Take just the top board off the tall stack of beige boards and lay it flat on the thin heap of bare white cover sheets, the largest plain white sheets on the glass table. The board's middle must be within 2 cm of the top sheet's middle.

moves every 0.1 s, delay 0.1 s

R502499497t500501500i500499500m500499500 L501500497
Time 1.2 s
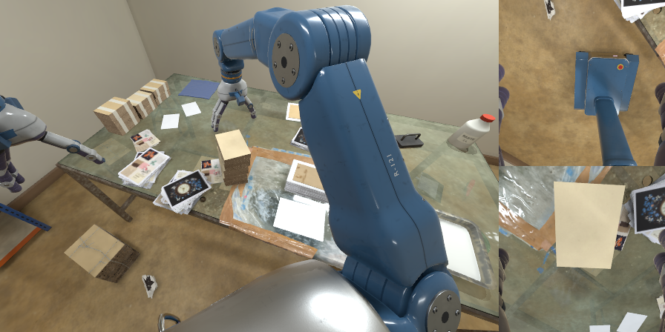C551 R486599389500600500410500457126t500425646i512574647m488574647e522519314 L397576315500600500590500543126t500575645i512426647m488426647e433496239

R501502497502501501500t500505500i500495500m500495500 L501498498
R501510494504503502500
R501520491507505504500t500502501i500499501m500499501
R501528490509507505500t500511503i500493502m500493502
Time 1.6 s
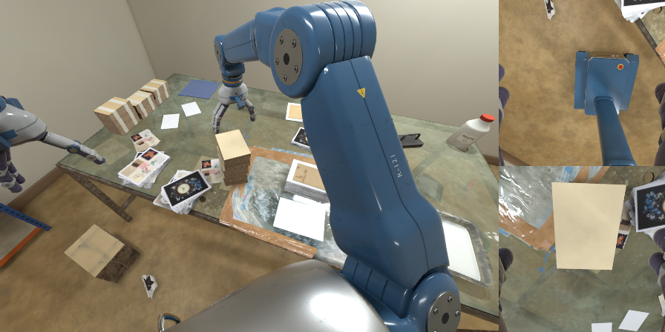C551 R486602389498600503409500459122t500430646i512569647m488569647e523517313 L397576316500600500590500543126t500575645i512426647m488426647e433496240

R501532490511509506500t500503501i500497501m500497501
R500534491511509506500t500510502i500491501m500491501
R499529494510508505500t500515502i500487502m500487502
R499525498508506504500t500496498i500504498m500504498 L501499498
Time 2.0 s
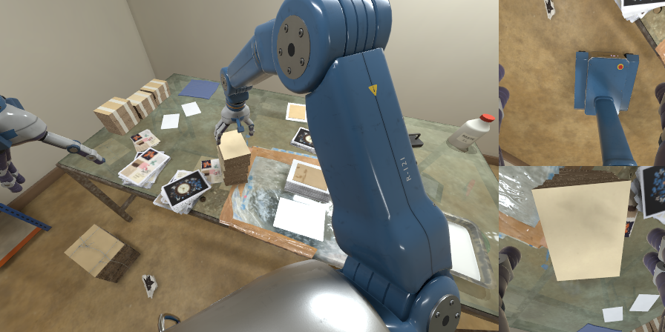C551 R486614387493598517405498469112t500435648i512565648m488565648e523513309 L397576316500600500590500543126t500575645i512426647m488426647e433496240

R499518501506504503500t500490497
R499512502503502502500
R500506501502501501500
hold
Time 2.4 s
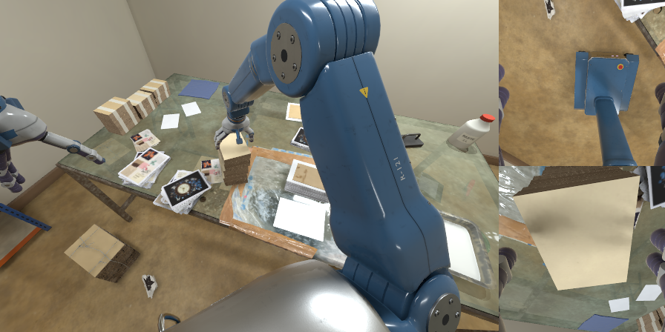C551 R485623388490596525403496475119t500431646i512567647m488567647e521515310 L397576315500600500590500543126t500575645i512426647m488426647e433496240

hold
hold
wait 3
R501498497
hold
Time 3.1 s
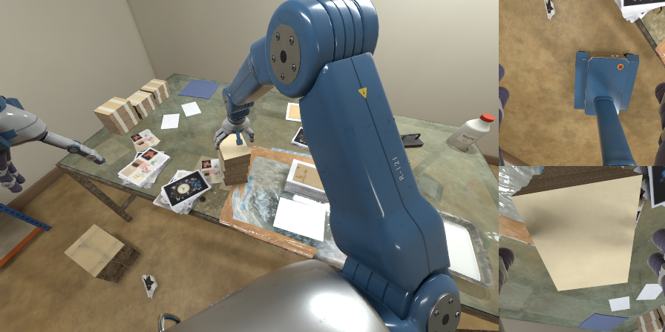C551 R485623388490596526403496475121t500430646i512568647m488568647e521515310 L397576315500600500590500543126t500575645i512426647m488426647e433496240

hold
hold
R497504507t500508500i500493500m500493500
R494510516t500505500i500498500m500498500
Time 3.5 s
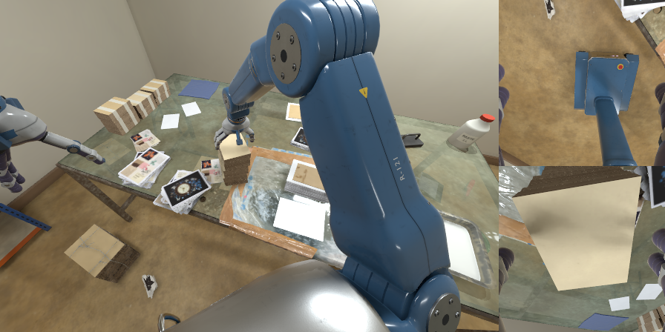C551 R485623388490596526403496475120t500430646i512568647m488568647e521515310 L397576316500600500590500543126t500575645i512426647m488426647e433496240

R493514518499500500500t500502500
R495514514t500502500i500495500m500495500
R498510507i500495500m500495500
R500505501
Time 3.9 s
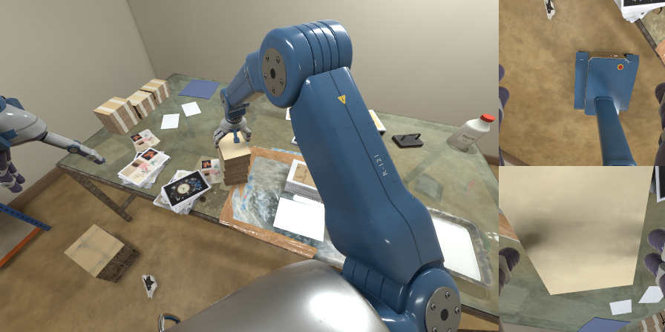C551 R482629394490596525403496475109t500436646i512562647m488562647e519523315 L397576315500600500590500543126t500575645i512426647m488426647e433496239

Rt500503500i500496500m500496500
Ri500501500m500497500
Rt500503500i500501500
Rt500499500i500498500
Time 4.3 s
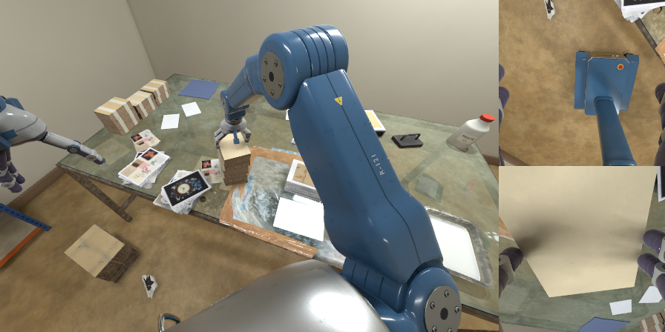C551 R482630395490596525403496475104t500438646i512560647m488558647e519524317 L397576316500600500590500543126t500575645i512426647m488426647e433496240

hold
Rt500499500i500495500m500499500
Rt500502500
Rm500498500
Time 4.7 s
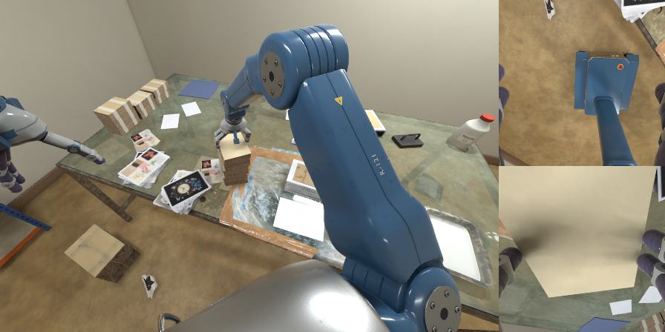C551 R482630395490596525403496475104t500438646i512560646m488558647e519524317 L397576315500600500590500543126t500575645i512426647m488426647e433496240

Rt500503500
R502499494
R504499489
R506499482
R508499477
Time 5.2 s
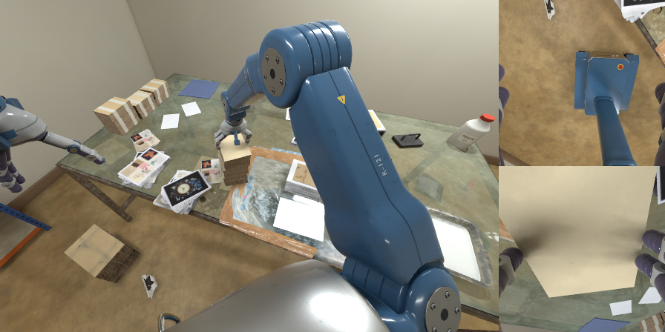C551 R482630393490596525403496475102t500439646i512559646m488556647e519523316 L397576315500600500590500543126t500575645i512426647m488426647e433496239

R509499475
R509499476i500497501
R507499480t500502500i500496501m500499500
R505499485
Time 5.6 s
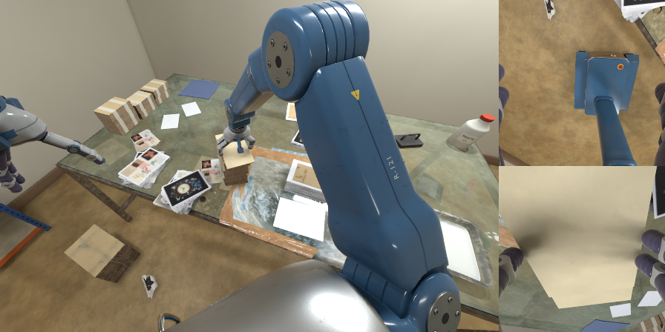C551 R485630385489596526403496475101t500439646i512559646m488556647e520517311 L397576316500600500590500543126t500575645i512426647m488426647e433496240

R503499491
R502500496t500502500m500499500
Rt500501500
hold
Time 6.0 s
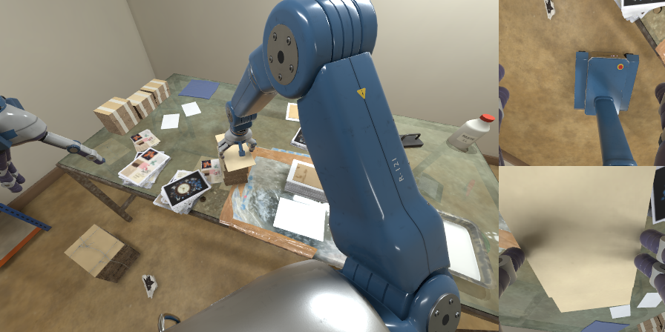C551 R487630381489596526403496475099t500440645i512557647m488555647e520515309 L397576316500600500590500543126t500575645i512426647m488426647e433496240

Ri500498500
R501500497t500498500i500501500m500503500
R501500496499500499500t500494500i500506500m500509500
R502500493497499499500t500491500i500509500m500513500
R503499490496498498500i500509500
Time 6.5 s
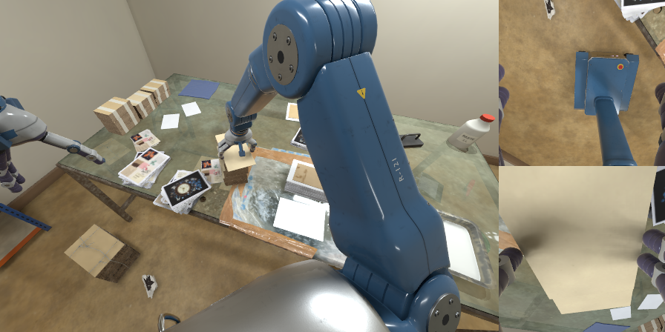C551 R487630380490597524403496475107t500436645i512561647m488560647e520515309 L397576315500600500590500543126t500575645i512426647m488426647e433496240

R505498486494498497500t500496500
R506499482493497497500
R506501480492497497500
R506503481492497496500
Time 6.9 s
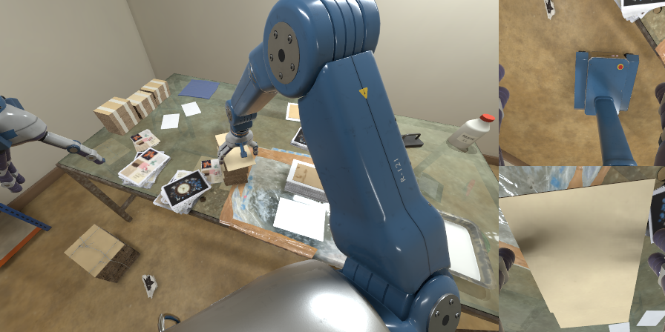C551 R489630376493598517404498472121t500431645i512569646m488568647e520514309 L397576315500600500590500543126t500575645i512426647m488426647e433496240

R505506482491497496500
R505509484491497496500
R504510487492497497500
R503509491495498498500
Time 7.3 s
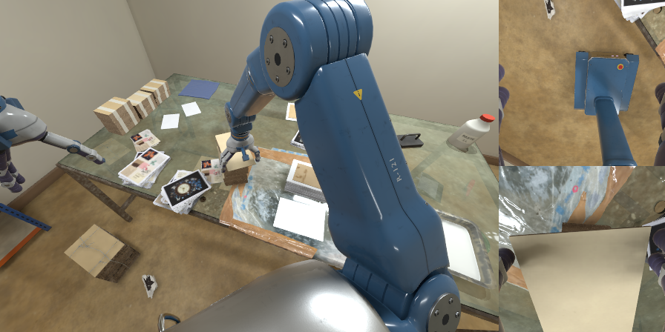C551 R491633368498600504405500468121t500431645i512569646m488568647e519515309 L397576316500600500590500543126t500575645i512426647m488426647e433496240

R501505495497499499500
hold
hold
hold
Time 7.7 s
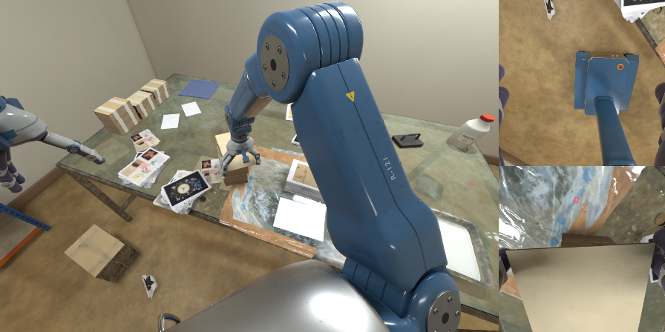C551 R491635367500600500406500467121t500431645i512569646m488568647e518518311 L397576315500600500590500543126t500575645i512426647m488426647e433496240

Rt500513500i500487500m500488500
R500499500501499500500
Rt500511500i500488500m500488500
Ri500489500m500489500
Rt500497501i500499501m500499501
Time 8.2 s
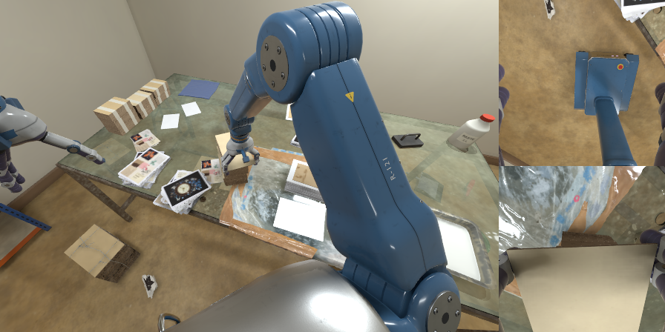C551 R491635367500600500406500466099t500441645i512557646m488557646e518518311 L397576315500600500590500543126t500575645i512426647m488426647e433496240

Rt500501502i500498501m500499501
Rt500507502i500498501m500498501
hold
Rt500511501i500492500m500492500
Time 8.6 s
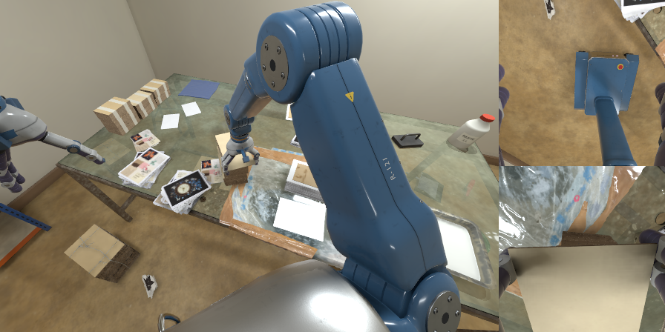C551 R491635367500600500406500466101t500439646i512557647m488557647e518518311 L397576315500600500590500543126t500575645i512426647m488426647e433496240

hold
hold
Rt500508501i500493501
hold
R501492497
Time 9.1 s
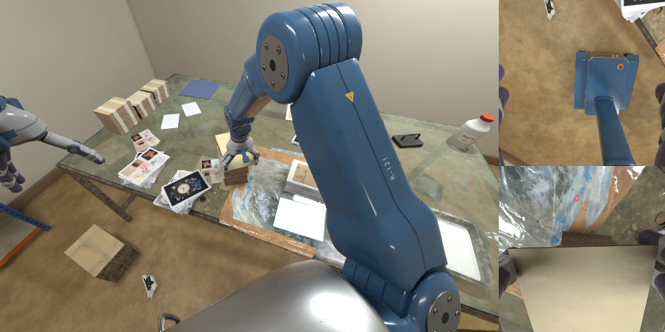C551 R491635367500600500406500466098t500440646i512555646m488555646e518518311 L397576315500600500590500543126t500575645i512426647m488426647e433496240

R502485494
R505477486
R507474478
R508477476
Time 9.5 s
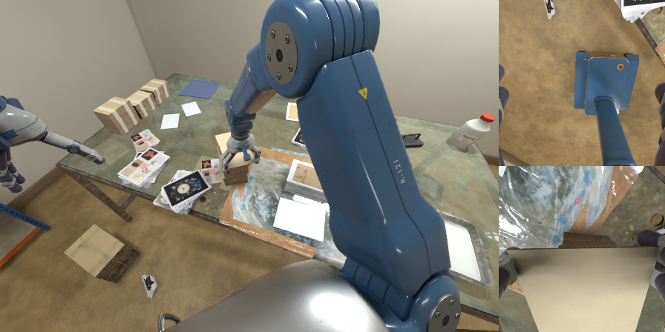C551 R492630365500600500406500466098t500440646i512555646m488555646e519514307 L397576315500600500590500543126t500575645i512426647m488426647e433496239

R507485479
R504493487
hold
hold
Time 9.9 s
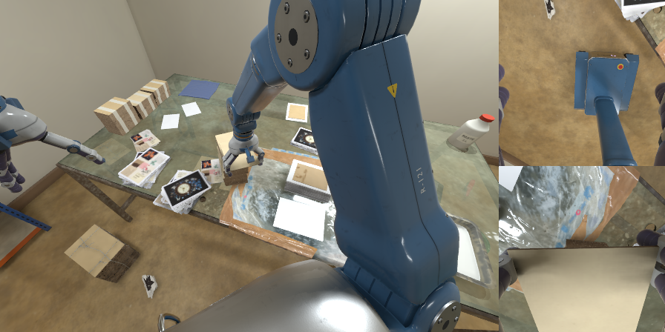C551 R494624358500600501406500466098t500440646i512555646m488555646e521507301 L397576316500600500590500543126t500575645i512426647m488426647e433496240

hold
R505497496499505500500
R511495494499510500500
R517495493499515501500
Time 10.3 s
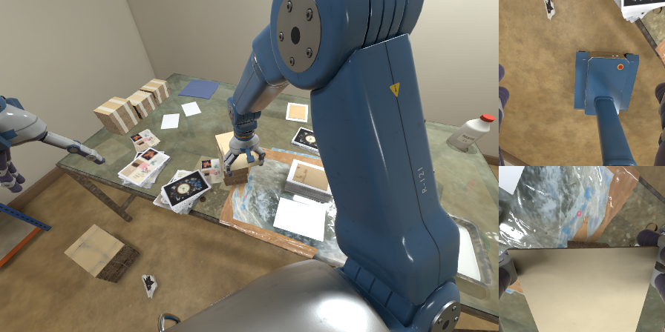C551 R496624357500600500405500470098t500440646i512555646m488555646e521507300 L397576315500600500590500543126t500575645i512426647m488426647e433496240

R521497492499518501500
R523500491499520501500
R524503491499520500500
R524504491499520500500
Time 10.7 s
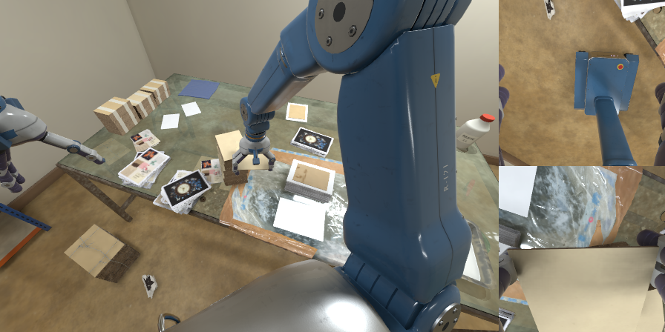C551 R503624355498600498400498495098t500440646i512555646m488555646e530504301 L397576315500600500590500543126t500575645i512426647m488426647e433496240

R523506492499521500500
R523507492499521500500
R523509492499520500500
R523510492499520500500
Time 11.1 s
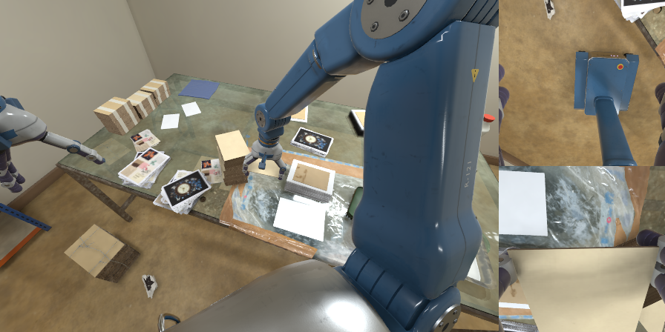C551 R512626352496600497403497524098t500440646i512555646m488555646e542504305 L397576316500600500590500543126t500575645i512426647m488426647e433496240

R523512492498521500500
R523513492498521499500
R523514491499521499500
R522515491499521499500
